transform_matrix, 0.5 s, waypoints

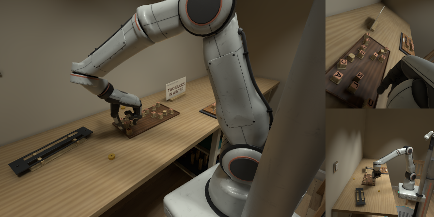R 517 151 867, 0 -1 -100, 11 -99 1, 25, tips 21 34 177, 21 98 178, 9 62 106, -14 57 94, -30 56 85. Base. Camera -101 355 1264, 75 -48 -46, -54 -84 -2
matrix: 0.994 0.111 0.003 0.517 0.111 -0.994 -0.007 0.151 0.002 0.007 -1.000 0.867; gripper: 0.025; thumb: 0.021 0.034 0.177; index: 0.021 0.098 0.178; middle: 0.009 0.062 0.106; ring: -0.014 0.057 0.094; little: -0.030 0.056 0.085
base: 0.000 0.000 0.000

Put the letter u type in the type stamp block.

matrix: 0.994 0.112 0.000 0.516 0.112 -0.994 -0.003 0.149 -0.001 0.003 -1.000 0.867; ring: -0.015 0.056 0.093; little: -0.030 0.056 0.084
